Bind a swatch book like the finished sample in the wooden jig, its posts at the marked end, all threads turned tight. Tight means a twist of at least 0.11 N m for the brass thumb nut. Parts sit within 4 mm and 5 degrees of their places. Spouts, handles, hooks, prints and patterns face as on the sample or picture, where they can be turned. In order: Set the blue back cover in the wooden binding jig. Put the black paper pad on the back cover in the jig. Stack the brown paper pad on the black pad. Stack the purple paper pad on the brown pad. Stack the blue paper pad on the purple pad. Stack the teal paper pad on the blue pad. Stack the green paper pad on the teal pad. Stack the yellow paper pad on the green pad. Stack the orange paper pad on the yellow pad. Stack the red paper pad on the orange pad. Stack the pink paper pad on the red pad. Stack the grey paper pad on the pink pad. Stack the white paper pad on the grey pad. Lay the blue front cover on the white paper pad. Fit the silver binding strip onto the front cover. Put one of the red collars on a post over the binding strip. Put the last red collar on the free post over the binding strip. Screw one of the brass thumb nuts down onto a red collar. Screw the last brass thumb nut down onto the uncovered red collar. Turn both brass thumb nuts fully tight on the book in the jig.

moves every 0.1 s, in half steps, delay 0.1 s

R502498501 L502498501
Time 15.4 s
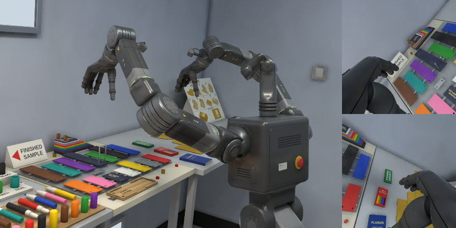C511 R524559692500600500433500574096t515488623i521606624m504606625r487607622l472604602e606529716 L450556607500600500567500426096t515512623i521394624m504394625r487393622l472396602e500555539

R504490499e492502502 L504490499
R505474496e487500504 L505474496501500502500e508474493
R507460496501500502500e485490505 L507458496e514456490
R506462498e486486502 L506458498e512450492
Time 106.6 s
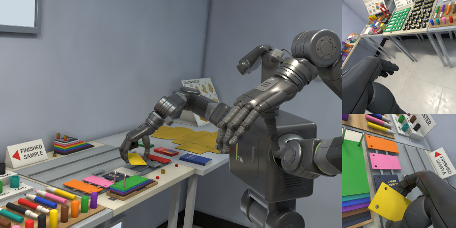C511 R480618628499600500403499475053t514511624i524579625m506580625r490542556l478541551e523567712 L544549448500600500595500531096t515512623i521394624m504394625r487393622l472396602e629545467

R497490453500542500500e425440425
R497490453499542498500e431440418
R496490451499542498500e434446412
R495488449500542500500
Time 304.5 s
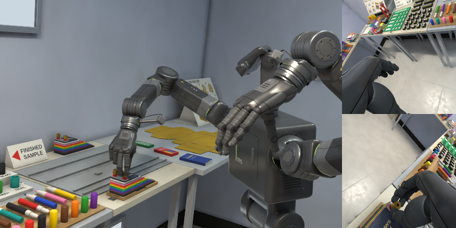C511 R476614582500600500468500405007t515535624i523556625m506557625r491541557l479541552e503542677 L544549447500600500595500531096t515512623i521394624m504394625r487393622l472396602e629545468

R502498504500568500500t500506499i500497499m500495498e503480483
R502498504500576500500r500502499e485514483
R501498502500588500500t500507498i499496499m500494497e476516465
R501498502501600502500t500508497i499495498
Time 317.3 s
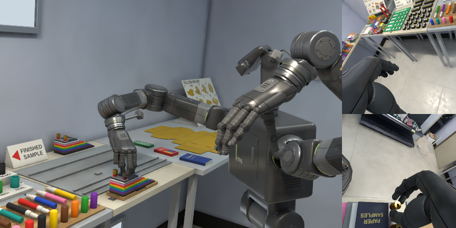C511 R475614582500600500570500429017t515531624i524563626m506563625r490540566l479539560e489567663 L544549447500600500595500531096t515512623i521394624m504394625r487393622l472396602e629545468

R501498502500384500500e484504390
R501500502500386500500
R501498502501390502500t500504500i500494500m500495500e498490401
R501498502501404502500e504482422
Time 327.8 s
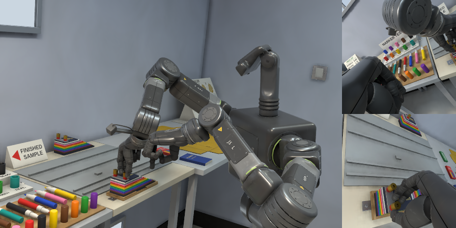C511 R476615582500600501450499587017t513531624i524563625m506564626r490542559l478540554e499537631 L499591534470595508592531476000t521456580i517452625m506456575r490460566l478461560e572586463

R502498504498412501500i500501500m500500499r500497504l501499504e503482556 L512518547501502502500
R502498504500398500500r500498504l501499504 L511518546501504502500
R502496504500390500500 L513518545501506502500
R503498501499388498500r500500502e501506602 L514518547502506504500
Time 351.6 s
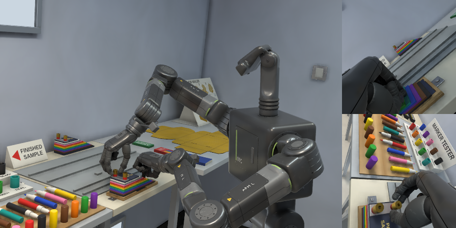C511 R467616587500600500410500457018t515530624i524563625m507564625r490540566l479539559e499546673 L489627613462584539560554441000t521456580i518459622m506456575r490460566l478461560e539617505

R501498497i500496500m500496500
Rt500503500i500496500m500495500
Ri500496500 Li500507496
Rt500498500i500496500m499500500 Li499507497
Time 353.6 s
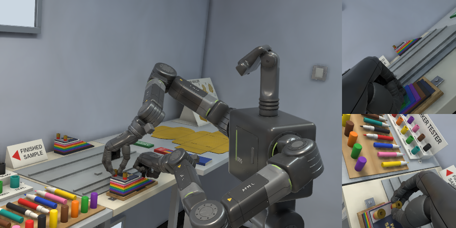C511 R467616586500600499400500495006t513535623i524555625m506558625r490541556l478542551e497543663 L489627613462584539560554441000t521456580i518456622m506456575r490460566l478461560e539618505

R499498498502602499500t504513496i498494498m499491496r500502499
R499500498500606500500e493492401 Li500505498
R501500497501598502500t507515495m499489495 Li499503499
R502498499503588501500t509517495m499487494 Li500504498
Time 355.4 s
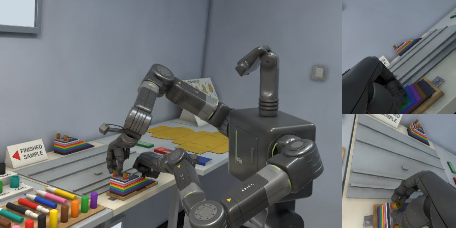C511 R467616586500600500449500586015t511532623i524560625m505564626r490543556l478542551e494544636 L489627613462584539560554441000t521456580i518458622m506456575r490460566l478461560e539618505

Ri500499500
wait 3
R502498499500490500500
R502498499500476500500
R502498499500460500500e504486527
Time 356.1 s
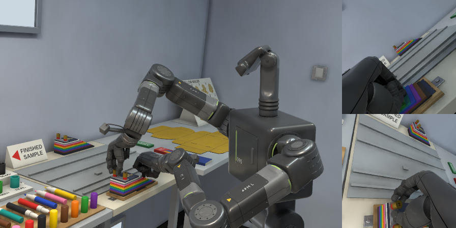C511 R467616586500600500445500584014t511532623i524559625m505564626r490543556l478542551e494543638 L489627613462584539560554441000t521456580i518458622m506456575r490460566l478461560e539618505

R502498499500444500500
R502498499500428500500
R502500499500418500500t502499500i500504500m500500499r500499502l500499501e504494572
R502498499500420500500r500497503l501497503
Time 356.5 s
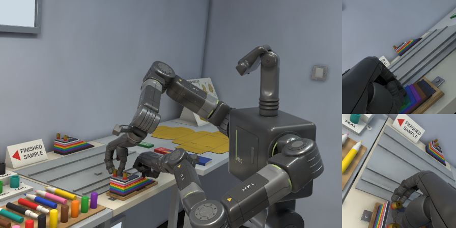C511 R467616586500600500416500554014t511532623i524558625m505564626r490543556l478542551e495541648 L489627613462584539559554441000t521456580i518458622m506456575r490460566l478461560e539617505

R502498499500432500500t502498500r500497504l501498505
R502498499500450500500t502498501i499502501m501500500r500499505l500500504
R501498497498466501500r500500504l500500503e506500535
R501498497498482501500r500500502
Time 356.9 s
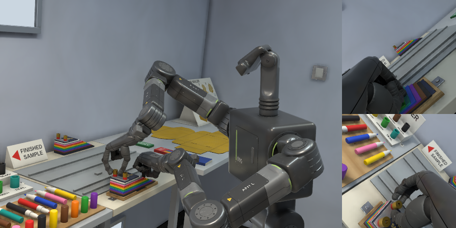C511 R467616586500600500401500513018t514530624i524563625m506564625r490540561l478540555e496542658 L489627613462584539560554441000t521456580i518458622m506456575r490460566l478461560e539617505

Rt501500500i500501500r500500502l500500502
Rr500500502
Rt501503500i500496500m500497500r500500504l501500503
Rt500504500i500495500m500495500
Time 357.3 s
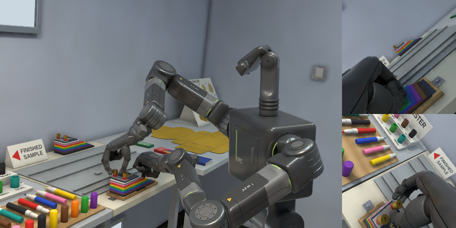C511 R467616586500600499400500508019t515530624i524564626m506564625r490540564l478540558e496542659 L489627613462584539559554441000t521456580i518458622m506456575r490460566l478461560e539618505

Ri500494500m500495500
Rt500504500i500494500m500495500
Rt500504500i500494500m500497500
Rt500499500i500494499m500500499
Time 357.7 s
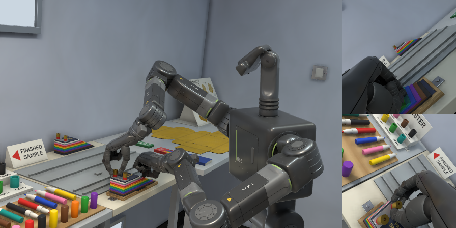C511 R467616586499600499400500508010t515534624i524557626m506559626r490540566l479539560e496542659 L489627613462584539560554441000t521456580i518458622m506456575r490460566l478461560e539617505

Rt501508498i499496498m500495498r500500499l500500499
Rt502517494i498493497m500491496r500500497l500500497
Rt502518494i498493497
Rt502516494r500500497
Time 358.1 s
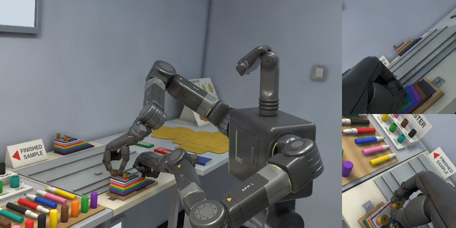C511 R467616586500600499400500508006t515535624i524555625m507558625r490540564l479539557e496542659 L489627613462584539560554441000t521456580i518458622m506456575r490460566l478461560e539617505

Rt502516494i498492497m499491496r500500497l501501498
Rt502517494i498491497m499490496l501501498
R499498498502502499500r500500497l501501498
R499498498502514499500r500500497l500500498
R501498497500530500500t503518493l500500498
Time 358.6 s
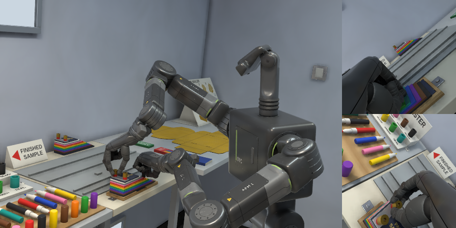C511 R467616586500600500401500512006t514535624i524555626m506558625r490540560l479540554e496542658 L489627613462584539560554441000t521456580i518458622m506456575r490460566l478461560e539617505

R501498497500538500500t503519493r500501497l500500498
R501498497500540500500m499490495l500501498
R502498499500536500500t504521492i498492496m499489494
R502498499500532500500t505523491i497491496m499487493r499501499l500501499
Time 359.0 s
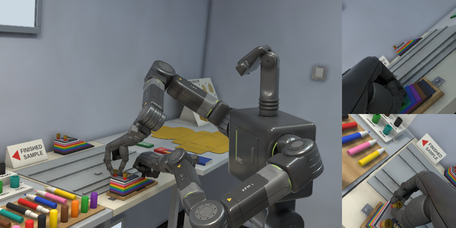C511 R467616586500600499407500537006t513536624i524553625m506559626r490541557l479541552e495541651 L489627613462584539559554441000t521456580i518458622m506456575r490460566l478461560e539618505

R502498499502528499500m499486493l500501499
R502498499502526499500t506523491m499485493r499501499e501494475
R503498501500524500500r500501499
R504498503500520500500
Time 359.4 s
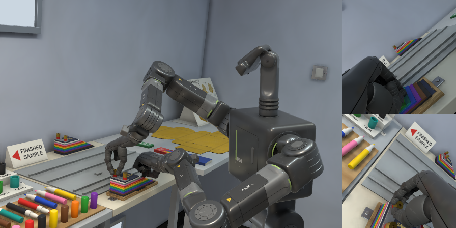C511 R467616586500600500415500553005t514536624i523552624m506560626r490542556l478542551e495541646 L489627613462584539559554441000t521456580i518458622m506456575r490460566l478461560e539617505

R504498503500512500500
R504498503502508499500
R504498503502516499500
R504498503502528499500
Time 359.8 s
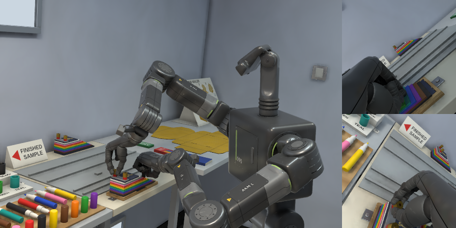C511 R467616586500600500421500561004t513536624i523552624m506560626r490542556l478542551e495541644 L489627613462584539559554441000t521456580i518458622m506456575r490460566l478461560e539617505

R504498503500538500500
R504498503500542500500i499494498m499483492r500501500
R504498503500542500500
R504498503502540499500t509522491
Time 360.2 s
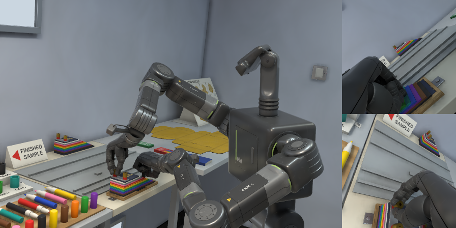C511 R467616586499600500440500580002t511538623i523550624m504559626r490543556l478542551e494543639 L489627613462584539559554441000t521456580i518458622m506456575r490460566l478461560e539617505

R504498503502526499500e502500481
Rt508517494i499497499m501487494
Rt503505499i499500500m501495498
Rt500499500i500502500m500500499
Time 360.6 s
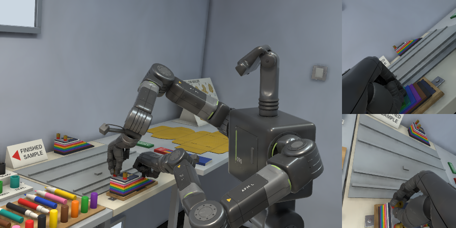C511 R467616586499600500449499586002t510537623i523549624m505560626r490543556l478542551e495543636 L489627613462584539559554441000t521456580i518458622m506456575r490460566l478461560e539618505

Rt500498500i500503500m499501500
Rt501498500i501504501m499501500
Rt501498500i501504501m500501500
Rt502495500i501510501m500504499r500499501l500499501
Rt503495501i501515502m501505499r500500503l500500503
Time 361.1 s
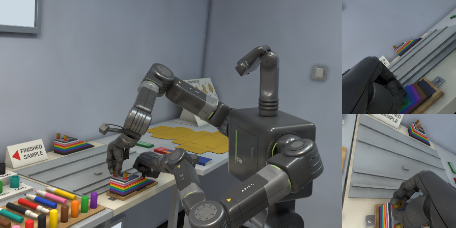C511 R467616585499600500449500586009t511534623i524552624m504563626r490543556l478542551e495543636 L489627613462584539559554441000t521456580i518458622m506456575r490460566l478461560e539618505

Rt503496501i501517502m502504499r500499504l500499504
Rt503498501i499512501m502500500r500499503l501497504
Ri499502500m502497500r500497504l501498505
Ri499497500r500498504l500500503
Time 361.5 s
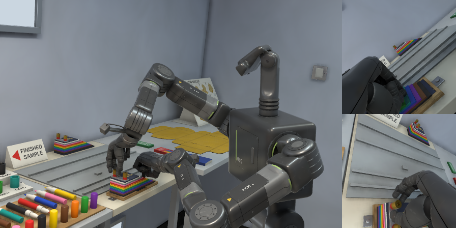C511 R467616586500600500449499586022t514530625i524569625m506566626r490541561l479539556e495543636 L489627613462584539559554441000t521456580i518458622m506456575r490460566l478461560e539618505

Rr500498504l500500503
Ri500497500r500500502
Rr500500502
hold
R501498497500494500500
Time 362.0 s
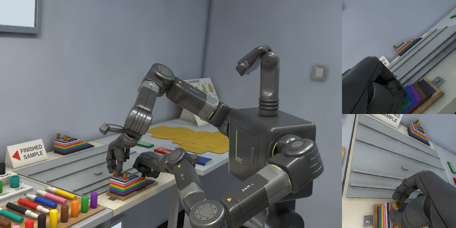C511 R467616586500600500449500586019t515530625i524564625m507564625r490540565l478539559e495543636 L489627613462584539560554441000t521456580i518458622m506456575r490460566l478461560e539618505

R502498499500482500500
R502498499500462500500
R502498499500442500500
R500498500500428500500
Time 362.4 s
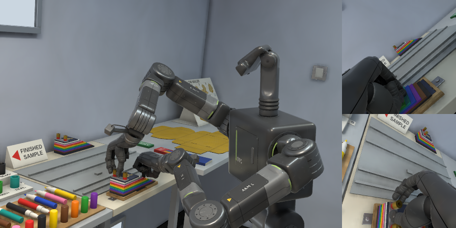C511 R467616586500600500430500571019t515530625i524564625m507564625r490540565l478539559e495542641 L489627613462584539559554441000t521456580i518458622m506456575r490460566l478461560e539618505

R500498500500424500500e506490562
R502498499500432500500
R502498499500450500500
R502498499498470501500
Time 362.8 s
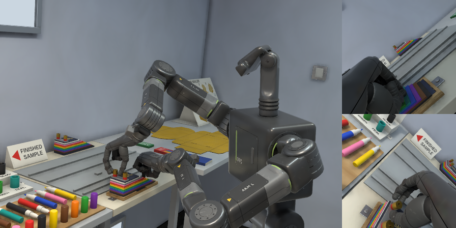C511 R467616586500600500405500533019t515530625i524564625m507564625r490540565l478539559e496541652 L489627613462584539560554441000t521456580i518458622m506456575r490460566l478461560e539618505

hold
R501498497500496500500
hold
Rt500506500i500495500m500495500
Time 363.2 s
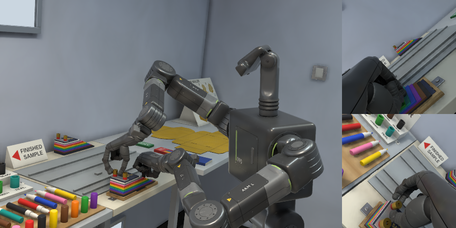C511 R467616586499600500404499526019t515530625i524564625m507564625r490540565l478539559e496541654 L489627613462584539560554441000t521456580i518458622m506456575r490460566l478461560e539618505

hold
Rt500506500i500495500m500494500
Rt500501500i500494500m500494500
Rm500499500
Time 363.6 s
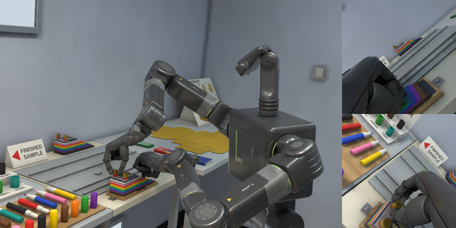C511 R467616586499600500404500527010t515534625i524559626m507559626r490540565l478539559e496541654 L489627613462584539560554441000t521456580i518458622m506456575r490460566l478461560e539618505

Rt500503499i500499500m500498499
Rt502515495i499496497m499493496r500501499
Rt503525491i498491496m499488494r500500497l501500497
hold
Rt502522492i498491497r500500497
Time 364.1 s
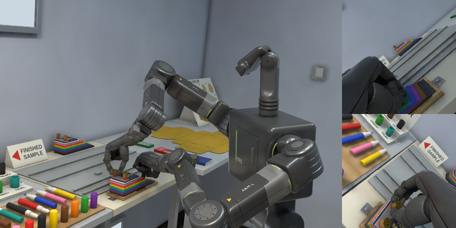C511 R467616586500600500404500527006t515536624i524556625m506559626r490540564l479539558e496541654 L489627613462584539560554441000t521456580i518458622m506456575r490460566l478461560e539618505

Rr500500497l501501498
Rl501501498
Rr500500497l500500498
Rr500500497l500500498
R500500500500508500500
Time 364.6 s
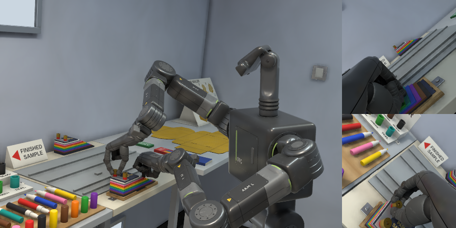C511 R467616586500600500404500527006t515536624i524556625m507559626r491540559l479540554e496541654 L489627613462584539560554441000t521456580i518458622m506456575r490460566l478461560e539618505

R500500500500524500500t501521492r499501498l500501498
R501498497500536500500t501523491m499487494
R501498497502540499500t502525489i498491496m499486493e499494462
R502500499500538500500t503523491i498492497r500501499l500501499
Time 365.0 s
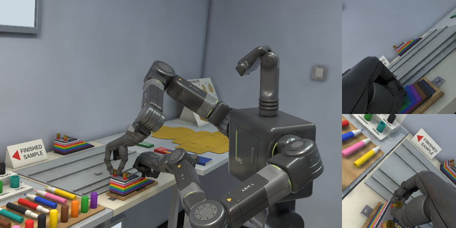C511 R467616586500600500411500546006t514536624i524555625m507559626r490541557l478541552e495541649 L489627613462584539560554441000t521456580i518458622m506456575r490460566l478461560e539618505

R502498499500534500500t504522491i498493497m499486493
R503498501500530500500t505525490i498492497m498484492r500501499l500501499
R503498501502528499500t506528488i498491496m498483491r500502499
R502498499502524499500t506529487i497490495m498482491
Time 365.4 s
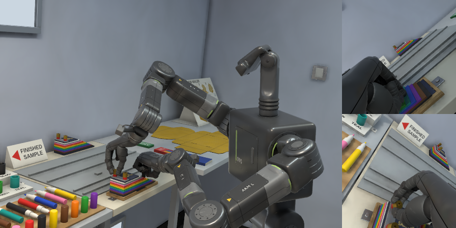C511 R467616586500600500423500564004t512537624i524555625m505558625r490542556l478542551e495542643 L489627613462584539560554441000t521456580i518458622m506456575r490460566l478461560e539618505

R502498499500522500500t507528487i497489495m500484492
R501498502500516500500
R501498502
R500498500500510500500t507524490i497491496m499486493
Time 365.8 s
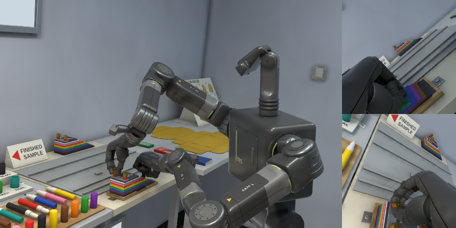C511 R467616586500600500431500572004t512537624i524555624m507558625r490543556l478542551e495542641 L489627613462584539560554441000t521456580i518458622m506456575r490460566l478461560e539618505

R499498498500522500500t507524490
R501498497500530500500
R502498499500532500500t509527488i497489496m498485492e502500477
R502498499500524500500t510528487m499483491
